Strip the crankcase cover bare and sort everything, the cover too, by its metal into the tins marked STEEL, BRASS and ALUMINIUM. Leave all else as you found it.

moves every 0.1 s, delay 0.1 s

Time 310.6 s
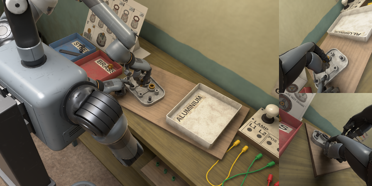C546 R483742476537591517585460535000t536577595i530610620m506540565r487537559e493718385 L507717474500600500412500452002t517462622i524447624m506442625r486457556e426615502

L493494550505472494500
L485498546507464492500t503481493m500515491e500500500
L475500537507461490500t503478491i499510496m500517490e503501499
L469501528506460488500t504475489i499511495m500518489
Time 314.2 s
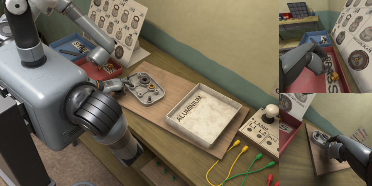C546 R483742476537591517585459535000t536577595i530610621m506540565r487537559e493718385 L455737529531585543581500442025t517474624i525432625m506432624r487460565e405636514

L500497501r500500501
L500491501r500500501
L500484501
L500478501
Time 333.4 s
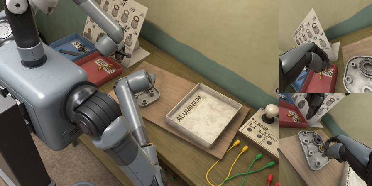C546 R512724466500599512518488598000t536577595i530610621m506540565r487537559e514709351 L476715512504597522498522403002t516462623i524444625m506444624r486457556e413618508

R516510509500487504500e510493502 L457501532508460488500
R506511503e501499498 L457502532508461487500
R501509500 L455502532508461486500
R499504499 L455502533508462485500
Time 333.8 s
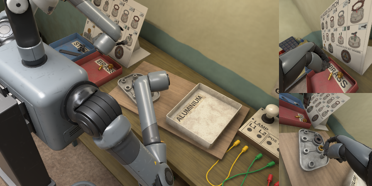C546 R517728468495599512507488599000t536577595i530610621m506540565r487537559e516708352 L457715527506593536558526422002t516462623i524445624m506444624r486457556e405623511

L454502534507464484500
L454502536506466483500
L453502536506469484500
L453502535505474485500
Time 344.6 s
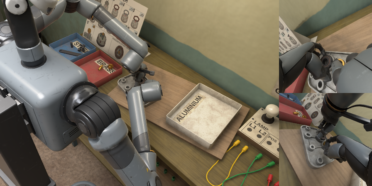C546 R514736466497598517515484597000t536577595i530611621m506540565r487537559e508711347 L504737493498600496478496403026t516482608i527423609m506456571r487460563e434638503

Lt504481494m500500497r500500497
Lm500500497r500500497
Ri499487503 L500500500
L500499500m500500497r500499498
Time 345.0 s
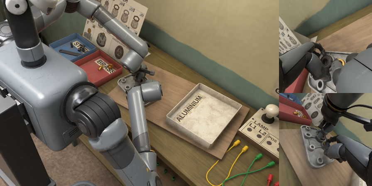C546 R514736466497598517515484597000t536577595i530610621m506540565r487537559e508711347 L504737493498600496478496403026t516482608i527423609m506456568r487460559e434638503

L500496500
L500494501
Ri499487504 L501491500m500499498r500499499
L501489500
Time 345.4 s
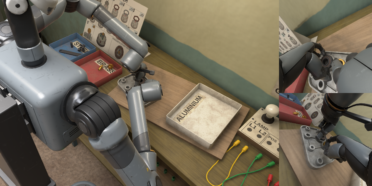C546 R514735467497598517515483597000t536577595i529610620m506540565r487537559e508711347 L504736493498600496478496403026t517482609i527424609m506456565r487459558e434637503

L501488500
L501487500
Ri499488504 L500490501
L500496501
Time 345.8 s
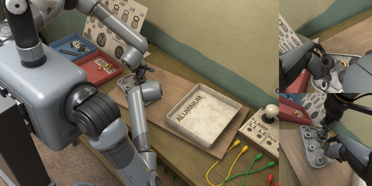C546 R514735466497598517515484597000t536577595i529610621m506540565r487537559e508711347 L504730493498600497477496403027t516483609i527424609m506455563r487458557e433634504

hold
Ri499488503
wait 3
L501501501
hold
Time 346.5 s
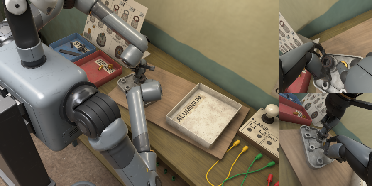C546 R514735466497598517515483597000t536577595i529610621m506540565r487537559e508711347 L504730493498600496478496403027t516483609i527424609m506455563r487458557e433634504

Lt504480492r500499499
L501500501
hold
Ri499489503 L501499500
L501494500
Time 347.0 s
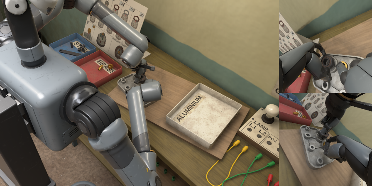C546 R514735467497598517515484597000t536577595i529610621m506540565r487537559e508711347 L504730493498600496478496403027t517482609i527424609m506455563r486457556e433634504

R500508499 L500487501
R500502499 L499481502
R499496499 L496479503
R500491499496500500500i499490503 L484481511
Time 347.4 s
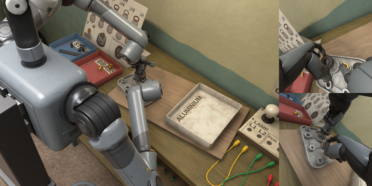C546 R514735466497599516515485598000t536577595i529607621m506540565r487537559e509711347 L504724493498600496477496403027t517482609i527424609m506455563r486457556e431631504

R500487500 L469486518500499500500
R499482500498500501500i500501500 L457492524500493500500e464486511
R499479499499501502500i501509498 L451498528500487501500e465491509
R504479493499503504500i501510497 L450501529500483501500e464495508
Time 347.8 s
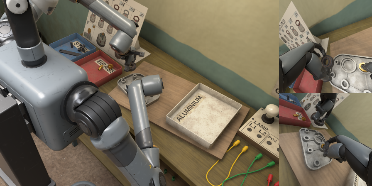C546 R513727466495599513516488598000t536577595i529603623m506540565r487537559e512710350 L487719504499600496487496401027t517482609i527424609m506455563r486457556e415624510

R510482486498504505500 L451502529501480501500e465497506
R512490484499503505500 L451501529502477501500e468498504
R510499485499502504500 L450500528502475501500e468499503
R506506490 L450501528501473500500e469500501
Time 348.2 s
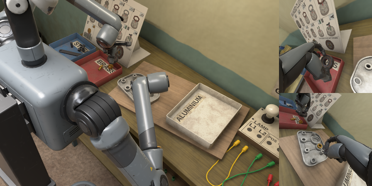C546 R518723460489599512522491597000t536577595i529610621m506540565r487537559e512708346 L465719517499600498521498402027t517482609i527424609m506455563r486457556e399623512

R502509496 L450501529501473500500
R501507499 L451501530501473501500
L451501529501474501500
R500501500 L452501528501476501500
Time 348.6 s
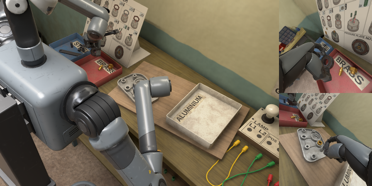C546 R518725459488599512522491597000t536577595i529610621m506540565r487537559e511708344 L446720529500600498555499416027t517482609i527424609m506455563r486457556e388623512

L451500529501478500500
L451500529501481500500
L451502529501485500500
L454509528501491500500
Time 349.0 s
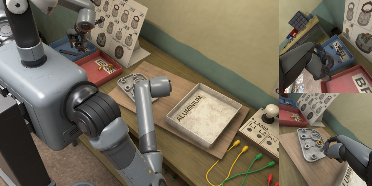C546 R518725459488599511522491597000t536577595i529610621m506540565r487537559e511708344 L421721544500600500580499439027t517482609i527424609m506455563r486457556e371625509

L461518523e486504495
L476529514
L492534506
L500530500
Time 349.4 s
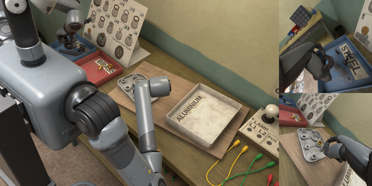C546 R518725459489599511522491597000t536577595i529610621m506540565r487537559e511708344 L410732551500600500581500442027t517482609i527424609m506455563r486457556e369628509

L502522499500500500500
L500515499
L500509499
L500504500
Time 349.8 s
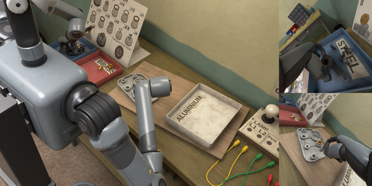C546 R518725459488599511522491597000t536577595i529610621m506540565r487537559e511708344 L410740551500600500581500442027t517482609i527424609m506455563r486457556e372631511

hold
hold
L500501500
R500501501 Lt504484496i499515495
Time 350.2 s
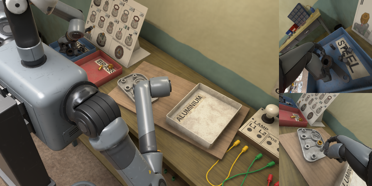C546 R518725458488599511522491597000t536577595i529610621m506540565r487537559e511708344 L410740551500600500581500442027t516482609i527424609m506455563r486457556e372632511

R500506500 Lt501495499i499505499
R500511499 L500500500t500501500i500499500
R500514499 L500495500t500501500
R500514500 L500487500t500502500i500497501
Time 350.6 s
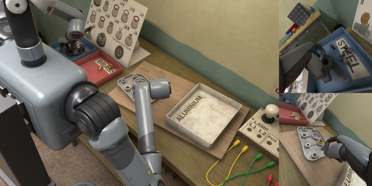C546 R518730458488599511522491597000t536577595i529610621m506540565r487537559e510708343 L410739551500600500581500442028t516484609i527423609m506455563r486457556e372631511

R500513500 L500480500t500504501i500497503m500500501r500501501
R499511499 L501475499t501496499i500502499m500501511r500503511
R499508499 L505467496t501491498i499509498m500501511
R500505500 L511463492t501498500i500501500
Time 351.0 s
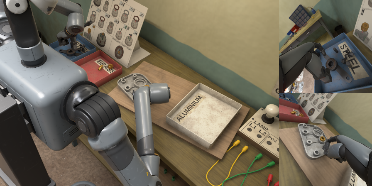C546 R518734458489599512522491597000t536577595i530610620m506540565r487537559e508709342 L411728550500600500581500442024t517481608i527425609m506456572r487460564e367627508

L527473483t501493498i500508497m500500501r500499500
L541487474500500501500t500499499i500505499m500500501r500500501e527494509
L549496470500501501500t500498499r500500501e538496513
L551500469500503501500t500499500e541499512
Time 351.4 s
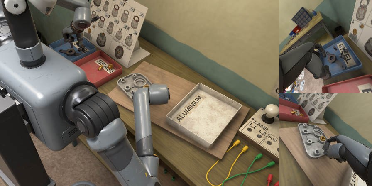C546 R518734458489599512522490597000t536577595i530611620m506540565r487537559e508709342 L427720540500600500581500441017t518478607i526431608m506456575r487460567e376624510

L549501468500511500500t500497500i500505499m500500499r500500499
Ri500498501 L548501468499520500500t500491498i499511496m500500497r500500497
R500502499 L548500469499527500500t499500500i500501500m500500501r500501500
L548501470499531501500i500495502m500500501r500500501
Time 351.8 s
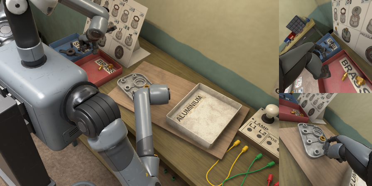C546 R518734458489599513521490597000t536577595i530611620m506540565r487537559e508709342 L445721527499600500566500425008t518472606i525438606m506456573r487460565e388625512

Ri500497501 L549501469499535501500
L549501469499538500500e529494497
L549500470498539500500
L549500470498540500500
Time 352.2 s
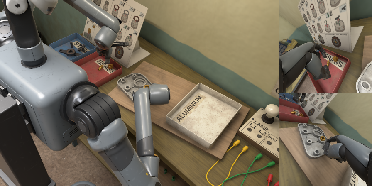C546 R518734458489599513521490597000t536577595i530611620m506540565r487537559e508709342 L470721511498600499510500401015t517476607i526432609m506456575r487460567e405623511

Ri500497502 L549501470498540500500
Ri500496502 L550501470498539500500
L550500470498537500500
L550500470498534500500
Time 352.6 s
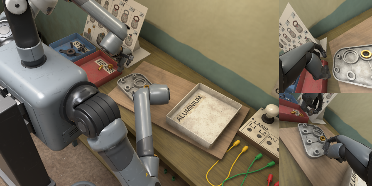C546 R518734458489599513521490597000t536577595i530610621m506540565r487537559e508709342 L491721497496600499453497412016t517476607i526432609m506456575r487460567e415623509

L548501471498529499500
Ri500498500 L544503474498525499500
L534507480498518499500e522508493
Ri500497501 L523512487499511499500
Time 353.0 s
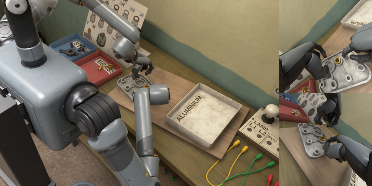C546 R518734458489599513521490597000t536577595i530611620m506540565r487537559e508709342 L509722485496600499423496436016t517476607i526432609m506456575r487460567e426626506

L512516494499505499500
L504517499
L500511501
Ri500496501 L499504502
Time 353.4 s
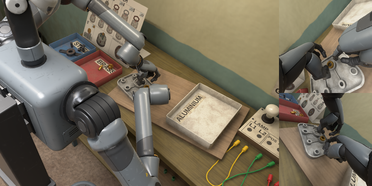C546 R518734458489599513521490597000t536577595i530611620m506540565r487537559e508709342 L513729483496600498421496439016t517476607i526432609m506456575r487460567e430630505

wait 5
Ri500496502
hold
hold
R500505500 L500506500
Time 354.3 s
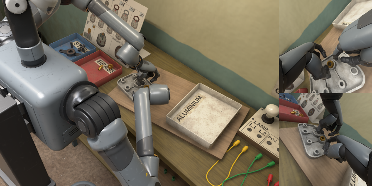C546 R518734458489599513521490597000t536577595i530610621m506540565r487537559e508709342 L512729483496600498421496439016t517476607i526432609m506456575r487460567e430630505

R500507500 L499512500500499500500
L499515500
R500507500i500495502 L500515501
L501513502
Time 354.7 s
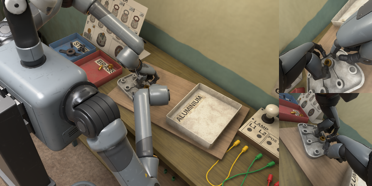C546 R518735458489598514522489597000t536577595i530611620m506540565r487537559e508709341 L512734483496600498421496439016t517476607i526432609m506456575r487460567e431633505

L501509501t501498500i500503500
Lt500496501i499505500
Lt500496500i499505500
Lt500497500i500500499
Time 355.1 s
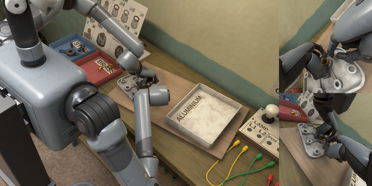C546 R518735458489598514522488597000t536577595i530611621m506540565r487537559e507709341 L512736483496600498421496439012t517474608i526434609m506456575r487460567e432635505

Ri500495501 L500501501t501495498i500507497m500500499r500500499
Lt502488495i499513493m500500497r500500497
Lt502488495i499515493
Lt501491497i499512495m500500497r500500497
Ri499494502 Lt501494498i499509496m500500497r500500497
Lt501493497i499510495m500500497r500500497
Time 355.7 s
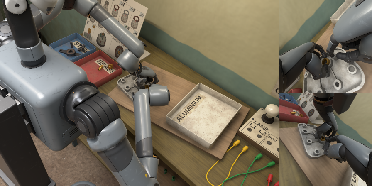C546 R518735458489598514521488597000t536577595i530611620m506540565r487537559e507709341 L512736483496600498421496439010t517472607i526435609m506456571r487460564e432635505

Ri499493503 Lt502491496i499511494m500500497r500500497
Lt502488495i499514492m500500497r500500497
L500500501t503486495i499515492m500500497
L500499501t503484493i499517490m500500497r500499498
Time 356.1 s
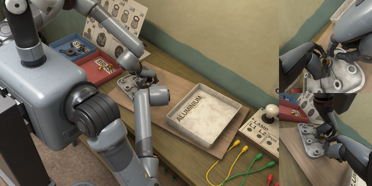C546 R518735459489598514521488597000t536577595i530610620m506540565r487537559e507709341 L512736483496600498421496439011t517472607i526435609m506456567r487460560e432635505

L500497501i499518490m500500497
L500494501t503482492i498520489m500499498r500499499
L500491501r500499499
L500489501
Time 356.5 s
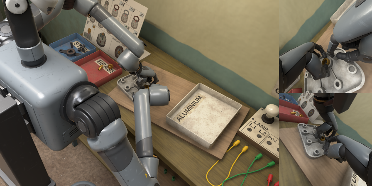C546 R518735459489598515521488597000t536577595i530610621m506540565r487537559e507709341 L512735483496600498421496439010t516472608i526436609m506455564r487458558e431634505

L500488501
L500488500
L501491500500500500500
L501497500t501491497i499508497r500499499
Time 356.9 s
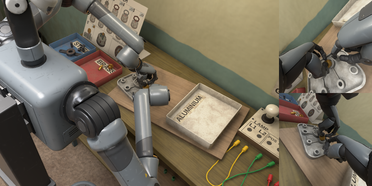C546 R518735459489598515521488597000t536577595i530610621m506540565r487537559e507709341 L512731483496600498421496439000t518461603i525448603m506455564r487458557e430632505

hold
Lt499507505i500498506m500501511r500502510
Lt499502504i500500504
Lt500499503i500501503
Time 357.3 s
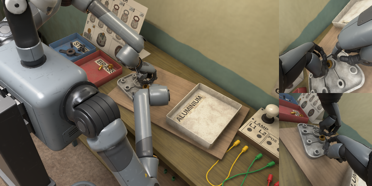C546 R518735459489598514521488597000t536577595i530610621m506540565r487537559e507709341 L512730483496600498421496439000t518462606i524448607m506456570r487459562e430631505

R501500501500500500500 Lt500496501
Li500501500m500500501
Lt501492496i499508495m500500499r500500499
Lt503486491i499514490m500500497r500500497
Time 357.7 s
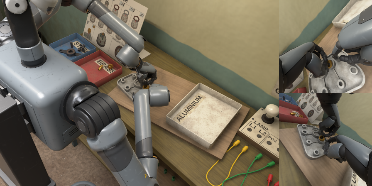C546 R518734459489598516521487597000t536577595i529606622m506540565r487537559e507709341 L512731483496600498421496439000t517460608i524449609m506456575r487460567e430631505

R499502499i500498500 Lt504482488i499517487
R499502498 Lt503486491i499513490
R499502497i500499500 L500500500t502498498i500499496m500500501r500500501
R500499496 L500499500t501514501i502482501m500500503r500500502
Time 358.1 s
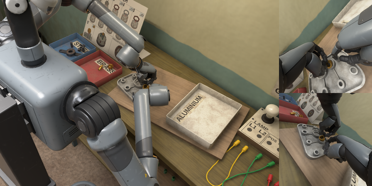C546 R518734459489598515522487597000t536577595i529608621m506540565r487537559e507709340 L512730483496600498421496439000t515458606i524452607m506456572r487460564e430631505

R500495497 Lt500521503i502481502r500500503
R502490497i500498501 L500498500t500520503i502481503
R507486495i500501500 Li501490501
R515487491i500503499 L500499500t501504499
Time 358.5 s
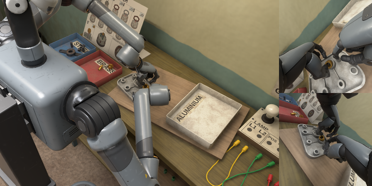C546 R519732457489598515522488597000t536577595i529607622m506540565r487537559e508708339 L512730483496600498421496439018t516478608i526430609m506456575r487460567e430631505

R524491486 L500499500i500499500
R528494484i500502499 L500499499501493500500
R526495485 L499499499502478499500i500501500
R521496487 L498500499503468499500t501499501
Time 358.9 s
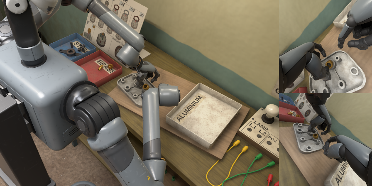C546 R529728451489598515522488597000t536577595i529610621m506540565r487537559e512703334 L512730483496600499427496432021t517480607i526428609m506456575r487460567e433632504

R516497490 L498500498503464499500
R511498494 L499500498503463498500t500499500
L499500499503463498500
L498500499503464498500
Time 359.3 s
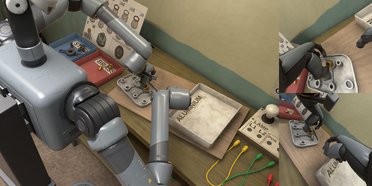C546 R535726447489598515521488597000t536577595i530610620m506540565r487537559e513700332 L511729483498600500467500406020t517479608i526429609m506456575r487460567e440635499

L498500498503464498500
L499502498502471498500
L500508499501486499500
L500512500
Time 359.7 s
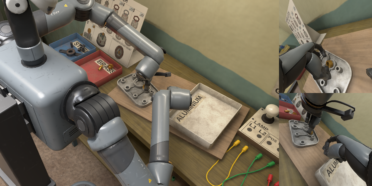C546 R535727447489598515522488597000t536577595i530610620m506540565r487537559e513700332 L511730482500600503518503402020t517478607i526429609m506456575r487460567e447641493

L499512501500500500500
L499511500
L500508500
L501505500t500496500i499505500
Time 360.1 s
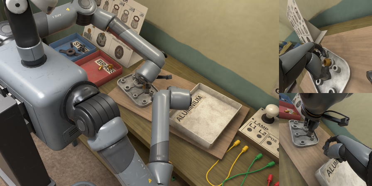C546 R535727447489598515522488597000t536577595i530610620m506540565r487537559e513700332 L510736482500600503521503402020t517478607i526429609m506456575r487460567e449645491

hold
Lt500496500i499505500
Li499505500
Lt500501500i500501499
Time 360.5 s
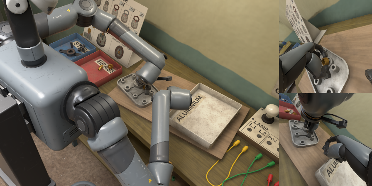C546 R535727447489598515522488597000t536577595i530610620m506540565r487537559e513700332 L511736482500600504521503402013t517475608i526434609m506456575r487460567e449645491

Lt501500499i500503498r500500499
Lt501495498i500506497m500500497r500500497
Lt501492497i499509496
Lm500500497r500500497
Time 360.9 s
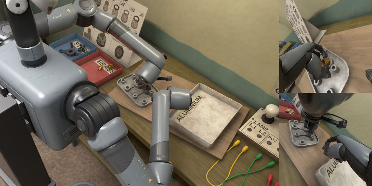C546 R535727447489598515522488597000t536577595i530610620m506540565r487537559e513700332 L511736482500600503521503402012t518474607i526435609m506456572r487459564e449645491

Lt500494499i499507497m500500497r500500497
Li499508497m500500497r500500497
Lt500493498i499509496m500500497r500500497
Lt501496499i500507497m500500497r500500497
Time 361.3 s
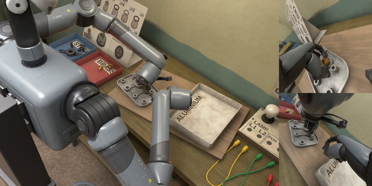C546 R535727447489598515522488597000t536577595i530610620m506540565r487537559e513700332 L511736482500600504521503402012t517474607i526435609m506456569r487459561e449645491

Lt501497499i499506497m500500497
Lm500500497r500499497
L498500500m500500497
hold
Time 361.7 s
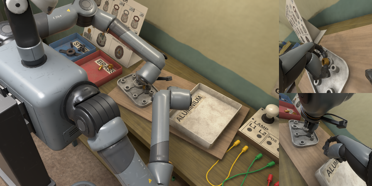C546 R535727447489598515522488597000t536577595i530610620m506540565r487537559e513700332 L511736482500600503520503402012t517473607i526435610m506456565r487459557e449645491

Lm500499498r500499499
L499499500
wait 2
L500498500
L500497500
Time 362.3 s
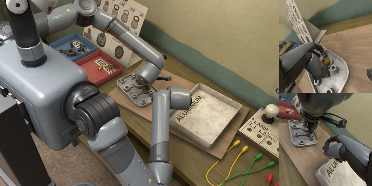C546 R535727447489598515522488597000t536577595i530610620m506540565r487537559e513700332 L510736482500600503521503402012t517473607i526435610m506455563r486458556e449645491

L500495500
L500492500t501496499i499507496
L500491500t501495498i499508495
L500490499t501494498i499509495
